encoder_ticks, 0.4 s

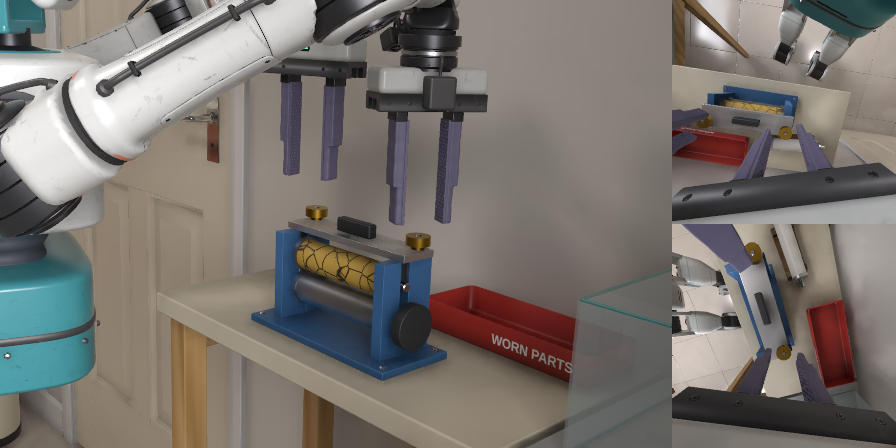R joints 126 29 -112 83 -59 91 148, 492 -161 998, 0 0 -100, 99 -16 0, 46. L joints 114 11 -84 81 113 -104 -73, 425 4 1026, -1 0 -100, -54 84 0, 46. Torso joints 256. Base. Camera -11 -968 1201, 43 87 -23, 90 -43 3
3483,2377,773,2997,1378,3085,3727,46,3344,2169,1095,2971,3329,869,1221,46,256,0,0,2048

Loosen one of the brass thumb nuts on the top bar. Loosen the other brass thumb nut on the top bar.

3484,2377,774,2997,1379,3086,3727,46,3333,2182,1084,2972,3312,879,663,46,256,0,0,2048
